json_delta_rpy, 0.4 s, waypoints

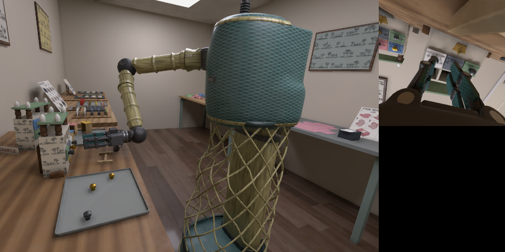R 734 -148 81, 100 8 -3, -8 100 -5, 34. Base. Camera 719 800 394, -45 -86 -25, -89 45 6

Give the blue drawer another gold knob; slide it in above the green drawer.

{"arm": {"position": {"x": -11.7, "y": 52.7, "z": 13.8}, "rotation": {"roll": -6.7, "pitch": 10.3, "yaw": 24.8}}}
